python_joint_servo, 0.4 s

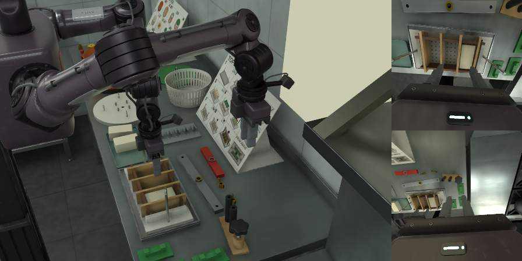R joints 139 41 -140 87 -79 35 -57, 526 -342 392, 0 1 -100, -1 -100 -1, 24. L joints 95 -4 -110 98 -69 1 12, 342 -85 164, 0 0 -100, -1 -100 0, 64. Torso joints 881. Base. Camera 124 -1076 1008, 28 77 -58, 94 -35 -2
right.servo_j([2.425, 0.722, -2.452, 1.510, -1.376, 0.617, -0.991])
right.gripper.move(0.024)
left.servo_j([1.654, -0.073, -1.918, 1.719, -1.208, 0.023, 0.207])
left.gripper.move(0.064)
torso.move(0.881)
base.move(0.000, 0.000, 0.000)

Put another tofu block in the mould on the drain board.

right.servo_j([2.423, 0.726, -2.453, 1.513, -1.371, 0.613, -0.990])
left.servo_j([1.826, 0.228, -1.926, 2.067, -1.198, 0.077, 0.233])
torso.move(0.883)
